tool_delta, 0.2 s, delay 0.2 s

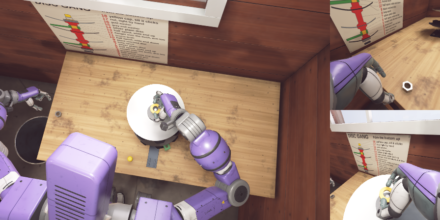R -41 975 265, -58 82 -1, -2 0 100, 20, tips 17 22 107, 17 70 108, 6 44 68, -10 41 60. L -598 1282 375, 34 91 -25, -61 0 -80, 30, tips 15 -15 125, 15 -78 125, 6 -43 75, -10 -41 66. Base. Camera 1349, 0 97 26, 100 0 0

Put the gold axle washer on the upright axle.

R493500510498487498497t500502499i500497499m500500500r500500500 L500500500500500500499t500500500i500500500m500500500r500500500 B500500500
